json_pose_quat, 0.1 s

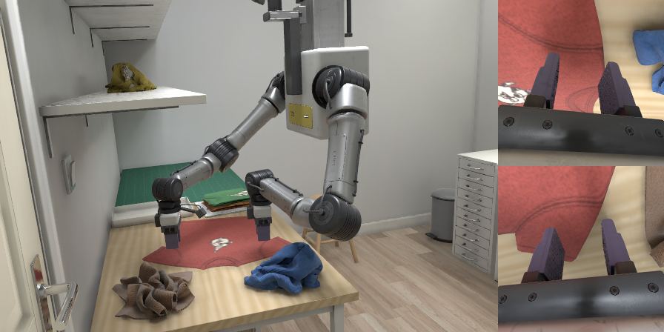R 551 45 74, 0 0 -100, 19 98 0, 44. L 267 99 74, 0 0 -100, 20 98 0, 46. Base. Camera 601 1295 576, -24 -95 -22, -96 26 -6
{"right": {"position": [0.551, 0.045, 0.074], "rotation": [0.001, 0.096, 0.995, -0.001], "gripper": 0.044}, "left": {"position": [0.267, 0.099, 0.074], "rotation": [0.001, -0.099, -0.995, 0.001], "gripper": 0.046}, "base": [0.000, 0.000, 0.000]}

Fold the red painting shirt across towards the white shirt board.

{"right": {"position": [0.551, 0.046, 0.071]}, "left": {"position": [0.268, 0.100, 0.072]}}
